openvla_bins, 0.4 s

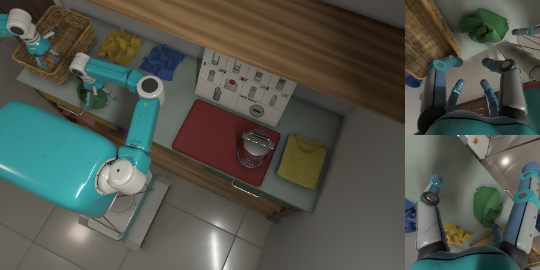R -445 -187 1322, 1 34 94, -90 -41 16, 126, tips 0 -71 124, 93 0 111, 0 72 124, -94 0 111. L -631 -313 1245, 0 35 94, 99 12 -5, 50, tips 0 32 123, 32 0 123, 0 -32 123, -32 0 123. Base. Camera 1330, 0 -34 -94

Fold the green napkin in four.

125 129 134 128 128 128 219 128 138 128 129 128 128 128 118 128 128 128 127 128 128 128 128 128 128 102 128 128 128 128 128 128 128 128 128 128 128 128 128 128 128
